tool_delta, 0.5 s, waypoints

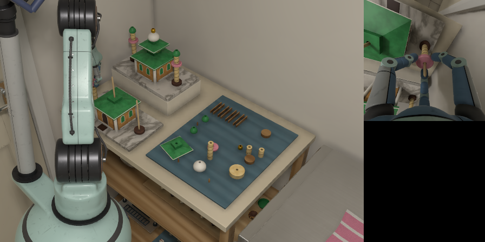R -332 1048 1370, 0 100 0, -63 0 77, 35, tips 0 -24 147, 22 13 146, -24 14 146. Base. Camera 1180, 0 67 74, 100 0 0

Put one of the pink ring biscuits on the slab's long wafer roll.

R500500515500500500499t500500500i501500500m499500500 B500500500
